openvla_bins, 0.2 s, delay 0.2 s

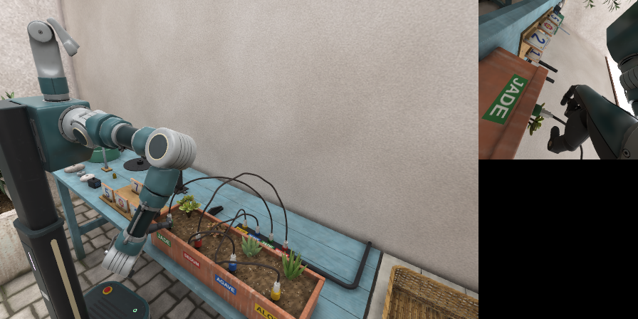R -253 187 829, 68 -20 70, -70 -48 54, 29, tips 15 17 108, 16 78 108, 7 44 73, -10 41 63, -21 39 59. Base. Camera 690, 6 -91 -40

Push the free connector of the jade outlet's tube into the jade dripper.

122 116 120 119 100 135 79 128 129 128 128 128 128 128 128 128 128 128 128 128 128 128 128 128 128
